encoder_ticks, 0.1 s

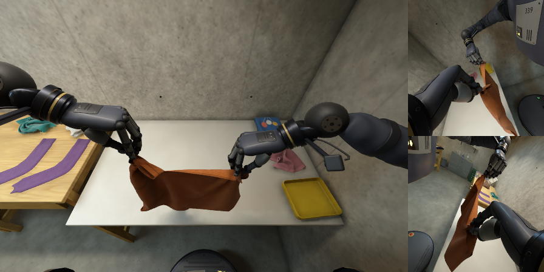R joints 71 66 -71 132 114 -51 -24, 337 -94 458, -14 27 -95, 13 96 25, 0, tips 15 37 125, 21 52 126, 6 51 125, -13 47 122, -27 49 109. L joints 103 79 -88 129 137 -59 -34, 335 165 542, -13 -28 -95, -17 95 -26, 0, tips 11 -48 122, 22 -49 125, 5 -51 128, -13 -47 121, -28 -49 109. Torso joints 907. Base. Head 0 49. Camera 128 0 836, 66 0 -75, 0 -100 0
2855,2798,1237,3552,3342,1472,1770,0,15,37,125,21,52,126,6,51,125,-13,47,122,-27,49,109,3214,2950,1042,3519,3603,1375,1657,0,11,-48,122,22,-49,125,5,-51,128,-13,-47,121,-28,-49,109,907,0,0,2048,2048,2602

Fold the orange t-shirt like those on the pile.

2855,2798,1237,3552,3342,1472,1770,0,21,76,104,19,28,115,5,40,119,-13,47,122,-28,49,109,3214,2950,1042,3518,3603,1375,1657,0,20,-79,103,18,-28,115,5,-36,120,-13,-47,121,-28,-49,109,907,0,0,2048,2048,2602
